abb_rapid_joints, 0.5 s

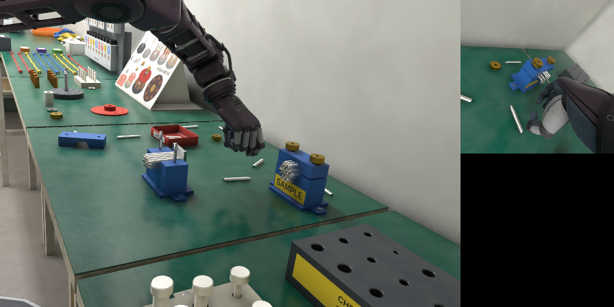R joints 110 33 -127 90 70 -76 120, 587 -224 62, 6 4 -100, 53 -85 0, 9, tips 15 24 91, 15 55 92, 6 37 63, -8 34 55, -18 33 49. Torso joints 553. Base. Camera 283 -895 312, 36 87 -32, 93 -35 11
MoveAbsJ [110.3,33.4,-127.5,90.5,70.3,-75.9,120.0], vmax, fine, tool0;
g_MoveTo 8.8;
Set_thumb [14.7,24.1,90.8];
Set_index [14.9,54.6,91.8];
Set_middle [5.7,36.5,62.6];
Set_ring [-8.5,34.1,55.2];
Set_little [-18.3,33.4,49.2];
Set_torso [553.1];
Set_base [0.0,0.0,0.0];

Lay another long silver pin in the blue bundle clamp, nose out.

MoveAbsJ [109.5,30.9,-129.7,87.7,71.8,-74.4,122.9], vmax, fine, tool0;
g_MoveTo 9.0;
Set_thumb [14.9,23.6,91.0];
Set_index [15.0,55.3,91.8];
Set_middle [5.7,36.6,62.8];
Set_ring [-8.5,34.1,55.3];
Set_little [-18.1,33.4,48.7];
Set_base [0.1,-0.2,0.0];
